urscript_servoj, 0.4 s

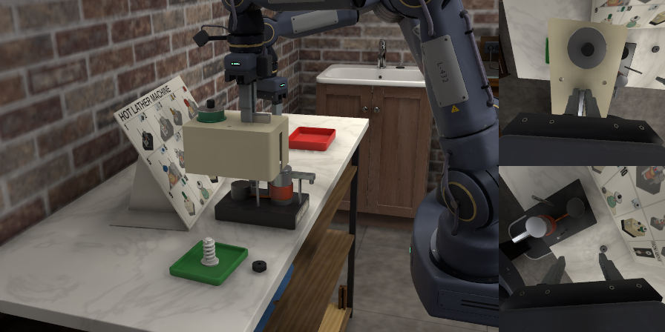R joints -17 39 5 70 -22 79 -42, 541 -98 187, 0 0 -100, 93 -37 0, 63. L joints -43 29 -36 71 -3 88 10, 491 143 281, 0 0 -100, 0 -100 0, 12. Torso joints 511. Base. Camera 132 1123 555, 32 -88 -34, -94 -34 -3
servoj([-0.2915, 0.6783, 0.0810, 1.2286, -0.3864, 1.3757, -0.7354]) # right
rq_move(108) # right
servoj([-0.7512, 0.5109, -0.6370, 1.2479, -0.0498, 1.5297, 0.1687]) # left
rq_move(228) # left
set_torso([0.511])
set_base([0.000, 0.000, 0.0000])

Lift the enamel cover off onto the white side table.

servoj([-0.5153, 0.6491, -0.0588, 1.3533, -0.2922, 1.3110, 0.1282]) # right
servoj([-0.5863, 0.4234, -0.6698, 1.2561, -0.0950, 1.5265, -0.0359]) # left
rq_move(255) # left
set_base([0.000, 0.000, 0.0005])
